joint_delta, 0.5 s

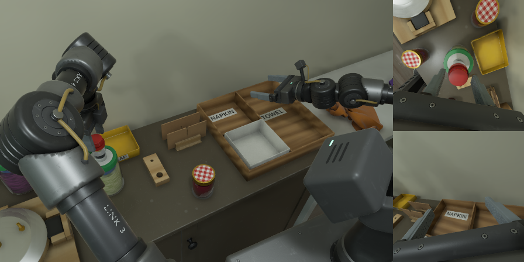R joints 100 61 -107 113 -12 -21 -81, 665 -269 190, 83 44 -34, 47 -88 0, 110. L joints 130 22 -135 74 -74 42 12, 604 313 226, 0 0 -100, 85 -52 0, 56. Torso joints 738. Base. Camera -11 300 855, 62 -29 -73, -40 -92 3

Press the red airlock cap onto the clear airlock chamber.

R501499500502498497501500 L562552506572464499494540 B500500500
